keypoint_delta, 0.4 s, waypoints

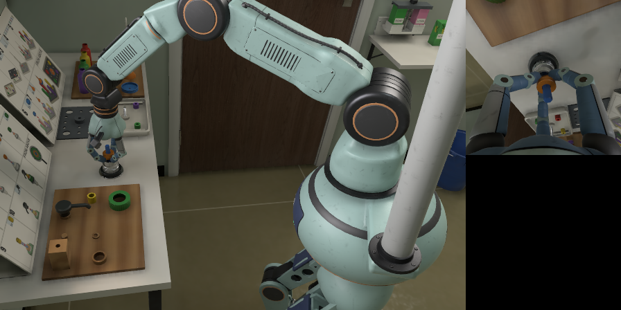R -265 780 920, -2 100 1, -82 -2 57, 16, tips 0 -13 143, 16 9 144, -15 7 144. Base. Camera 835, 6 63 78, 100 -10 0

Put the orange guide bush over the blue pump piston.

R500503500489500507516501489t500509494i482491488m516491488
